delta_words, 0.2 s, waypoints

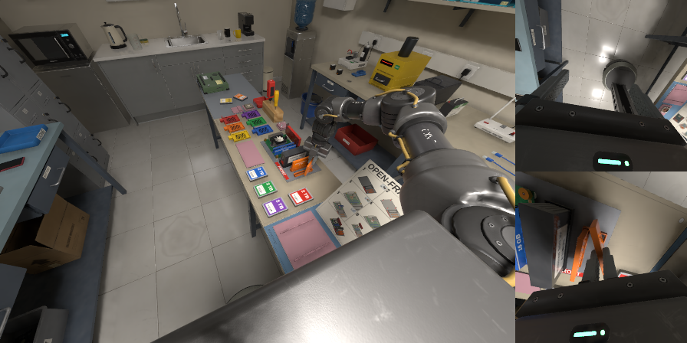R 267 619 582, 0 100 1, 81 1 -58, 8. L -549 265 156, 0 100 0, 92 0 39, 110. Base. Camera 702, 0 77 64, 100 0 0

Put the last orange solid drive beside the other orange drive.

R up 3 cw 1 close 8 B500500500
